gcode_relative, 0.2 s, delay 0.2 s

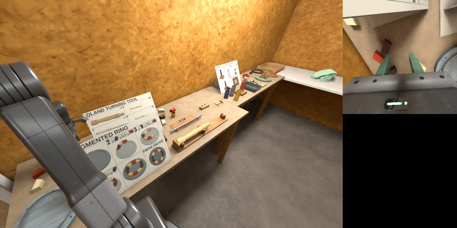R 607 68 120, 0 0 -100, -98 20 0, 44. Base. Camera -99 -53 689, 63 -49 -60, -61 -79 0

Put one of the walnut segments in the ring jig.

G91 G1 X23.9 Y4.6 Z-3.8 A0.0 B-0.2 C8.3 S44.1
